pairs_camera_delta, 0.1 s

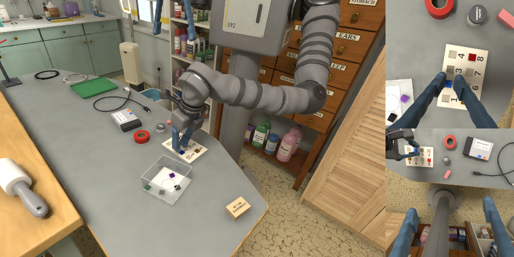R -61 -308 686, -3 80 60, -87 -31 38, 124. L -42 53 693, -22 67 71, 68 -42 60, 16. Camera 495, 3 -80 -60

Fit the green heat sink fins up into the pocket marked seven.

R: position x=+0 y=+0 z=+0 | L: position x=-7 y=-24 z=-42 rotation rx=-3.3 ry=-1.2 rz=-1.1 grip=+40
